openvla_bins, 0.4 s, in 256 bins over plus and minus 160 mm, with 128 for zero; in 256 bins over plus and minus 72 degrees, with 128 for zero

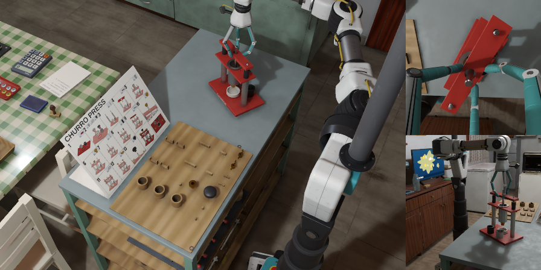R 138 -331 1806, -3 65 76, 87 -36 35, 41, tips 0 -28 199, 23 15 198, -20 15 198. Base. Camera 1461, 0 -62 -78

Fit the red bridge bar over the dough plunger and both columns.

128 132 133 128 128 128 37 128 128 128 128 128 128 128 128 128 128 128 128
